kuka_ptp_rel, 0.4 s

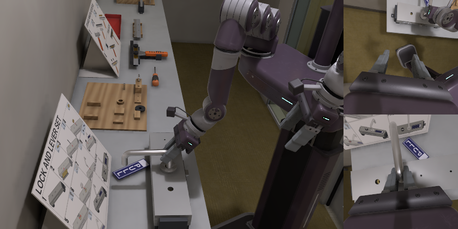R joints -31 69 -11 115 64 -32 170, 494 -50 128, 53 -24 -82, -42 -91 0, 18. L joints 28 -6 22 121 31 44 98, 348 254 381, 22 -29 -93, -53 -84 14, 60. Torso joints 892. Base. Camera 969 685 879, -46 -69 -56, -86 50 8

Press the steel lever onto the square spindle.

R: PTP_REL {A1 0.48, A2 -0.10, A3 0.12, A4 -0.05, A5 -1.58, A6 0.10, A7 0.04}
R: GRIP(0.0)
L: PTP_REL {A1 -0.09, A2 0.12, A3 -0.01, A4 -0.10, A5 -0.02, A6 -0.02, A7 0.10}
